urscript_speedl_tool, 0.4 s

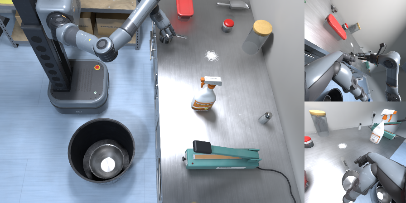R 153 1108 1019, 29 91 31, 51 12 -85, 96, tips 17 -12 122, 29 105 124, 6 106 125, -18 106 121. L -35 1072 1199, -15 -13 -98, -94 -30 18, 96, tips 17 13 122, 29 -106 123, 6 -107 125, -18 -107 121. Camera 2116, 6 89 45, 100 -7 0

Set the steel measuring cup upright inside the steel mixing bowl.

speedl(in_tool([-0.031, 0.007, 0.108, 0.00, 0.00, 0.00]), a=5) # right
rq_move(0) # right
set_thumb([0.000, 0.008, 0.001]) # right
set_index([0.000, -0.004, 0.002]) # right
set_middle([0.000, -0.009, 0.000]) # right
set_ring([-0.001, -0.008, 0.000]) # right
speedl(in_tool([0.000, 0.000, 0.000, 0.00, 0.00, 0.00]), a=5) # left
rq_move(0) # left
set_thumb([0.000, 0.000, 0.000]) # left
set_index([0.000, 0.000, 0.000]) # left
set_middle([0.000, 0.000, 0.000]) # left
set_ring([0.000, 0.000, 0.000]) # left
